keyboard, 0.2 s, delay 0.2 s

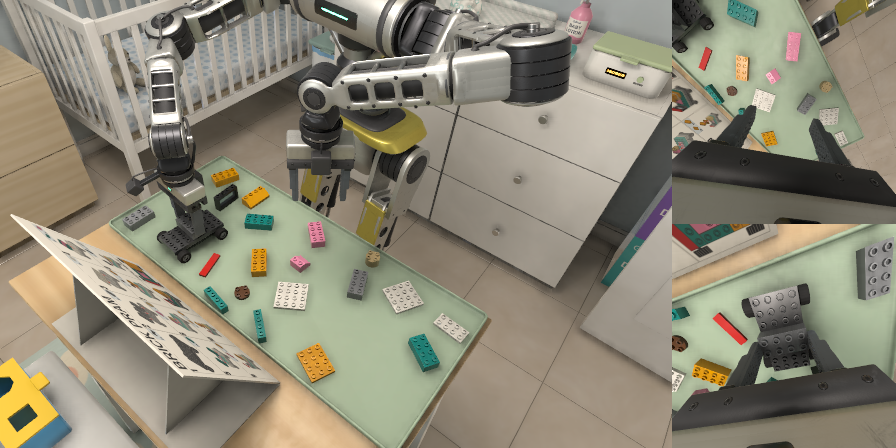R -290 721 712, 0 100 0, -72 0 69, 63. L -7 554 627, -1 100 0, 100 1 5, 75. Base. Camera 787, 3 71 70, 100 -4 0

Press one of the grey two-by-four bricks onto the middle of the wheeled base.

R> f5 x10
